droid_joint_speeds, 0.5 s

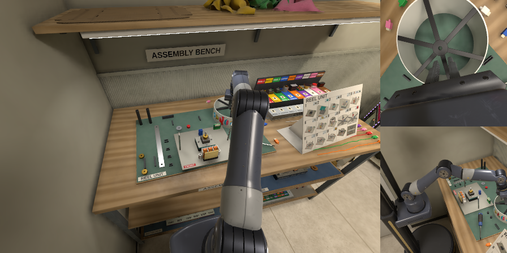R joints 25 63 34 -2 68 5, 691 -303 119, 23 -13 -96, -50 -87 0, 23. Torso joints 519. Base. Camera 21 132 688, 69 -18 -70, -25 -97 0

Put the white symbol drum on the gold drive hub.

[0.00, 0.04, 0.05, 0.00, -0.09, 0.00, 0.79, 0.000, 0.000, 0.000, 0.000]
